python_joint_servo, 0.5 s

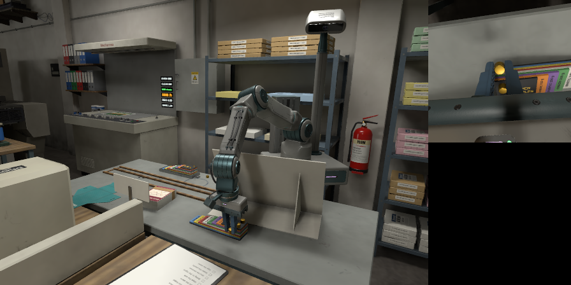R joints 53 61 26 70 -25 64 -165, 531 -380 63, -12 10 -99, -63 -78 0, 15. Torso joints 614. Base. Camera 1346 -495 539, -97 7 -23, 7 100 1
arm.servo_j([0.924, 1.067, 0.455, 1.225, -0.439, 1.110, -2.882])
arm.gripper.move(0.015)
torso.move(0.614)
base.move(0.000, 0.000, 0.000)

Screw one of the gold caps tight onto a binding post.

arm.servo_j([1.163, 0.994, 0.485, 1.300, -0.428, 1.236, -2.931])
arm.gripper.move(0.000)
